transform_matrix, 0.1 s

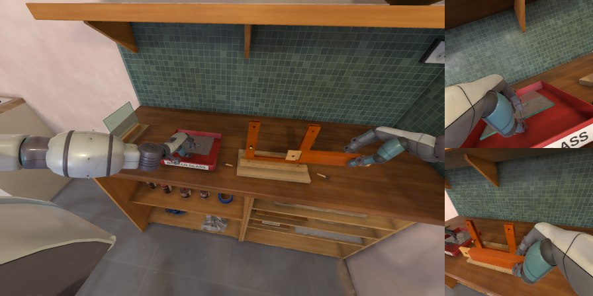R 588 -217 232, -14 55 -82, 97 24 0, 13, tips 21 42 153, 29 75 154, 6 75 154. L 601 398 36, 47 -16 -87, -88 -19 -44, 22, tips 20 -34 155, 30 -73 154, 5 -80 151. Base. Head 22 43. Camera 112 30 605, 68 27 -69, 37 -93 0
right matrix: -0.201 0.970 -0.135 0.588 0.798 0.243 0.552 -0.217 0.568 0.003 -0.823 0.232; gripper: 0.013; thumb: 0.021 0.042 0.153; index: 0.029 0.075 0.154; middle: 0.006 0.075 0.154
left matrix: 0.098 -0.880 0.465 0.601 -0.969 -0.191 -0.156 0.398 0.226 -0.436 -0.871 0.036; gripper: 0.022; thumb: 0.020 -0.034 0.155; index: 0.030 -0.073 0.154; middle: 0.005 -0.080 0.151
base: 0.000 0.000 0.000
head: 0.381 0.756

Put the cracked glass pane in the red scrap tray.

right matrix: -0.201 0.970 -0.136 0.589 0.797 0.243 0.553 -0.216 0.569 0.002 -0.822 0.232; gripper: 0.000; thumb: 0.025 0.088 0.130; index: 0.029 0.042 0.138; middle: 0.007 0.057 0.145
left matrix: 0.120 -0.916 0.383 0.606 -0.963 -0.201 -0.180 0.399 0.242 -0.347 -0.906 0.031; gripper: 0.042; thumb: 0.022 -0.026 0.152; index: 0.030 -0.086 0.155; middle: 0.006 -0.098 0.154
